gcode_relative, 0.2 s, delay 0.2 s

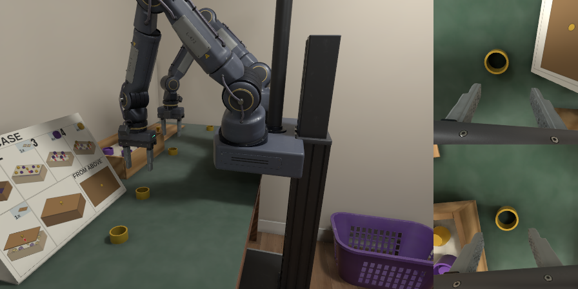R 435 -130 100, 0 0 -100, -100 -1 0, 60. L 387 250 98, 0 1 -100, 100 2 0, 66. Base. Camera -73 1022 464, 23 -92 -32, -97 -25 2

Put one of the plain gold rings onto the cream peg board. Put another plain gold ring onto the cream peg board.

T1 G91 G1 X-0.6 Y0.0 Z-15.9
T2 G91 G1 X-3.4 Y5.1 Z-15.5
